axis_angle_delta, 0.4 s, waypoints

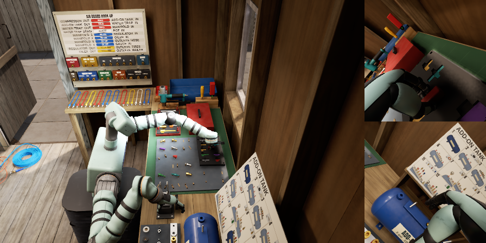R 388 -399 359, 0 0 -100, 100 0 0, 81, tips 13 -10 103, 18 89 104, 3 90 105. L 667 312 46, 0 0 -100, -1 -100 0, 8, tips 13 -29 104, 21 -50 106, 5 -50 105. Base. Camera 420 -1111 1359, 3 80 -60, 100 -6 -2

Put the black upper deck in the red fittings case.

right position: -0.1 0.0 0.0; thumb: 0.0 0.0 0.0; index: 0.0 0.0 0.0
left position: -1.5 1.8 7.5; gripper: 0.0; thumb: 0.3 -2.1 -0.9; index: -0.2 1.1 -0.4; middle: -0.1 1.0 -0.5
base: 0.0 0.0 0.0
